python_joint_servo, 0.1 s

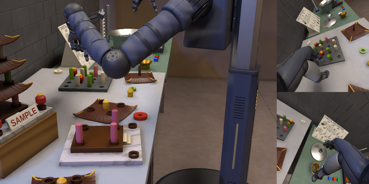R joints 95 84 -74 131 -102 79 -135, 438 -319 316, 0 0 -100, 100 5 0, 96, tips 15 -12 123, 21 106 124, 4 106 125, -13 107 122, -28 104 102. L joints 41 42 -29 104 79 -85 -15, 506 185 178, -13 -7 -99, -55 84 1, 19, tips 15 -23 124, 15 -71 126, 7 -43 74, -10 -41 66, -21 -39 60. Torso joints 673. Base. Camera -232 1452 540, 35 -87 -34, -93 -37 0
right.servo_j([1.653, 1.464, -1.284, 2.282, -1.775, 1.379, -2.357])
right.gripper.move(0.096)
right.move_thumb(0.015, -0.012, 0.123)
right.move_index(0.021, 0.106, 0.124)
right.move_middle(0.004, 0.106, 0.125)
right.move_ring(-0.013, 0.107, 0.122)
right.move_little(-0.028, 0.104, 0.102)
left.servo_j([0.718, 0.741, -0.499, 1.818, 1.372, -1.489, -0.257])
left.gripper.move(0.019)
left.move_thumb(0.015, -0.023, 0.124)
left.move_index(0.015, -0.071, 0.126)
left.move_middle(0.007, -0.043, 0.074)
left.move_ring(-0.010, -0.041, 0.066)
left.move_little(-0.021, -0.039, 0.060)
torso.move(0.673)
base.move(0.000, 0.000, 0.000)

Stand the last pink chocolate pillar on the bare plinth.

right.servo_j([1.653, 1.465, -1.284, 2.281, -1.774, 1.378, -2.358])
left.servo_j([0.795, 0.605, -0.583, 1.709, 1.305, -1.478, -0.257])
left.move_middle(0.006, -0.044, 0.074)
left.move_little(-0.021, -0.039, 0.059)
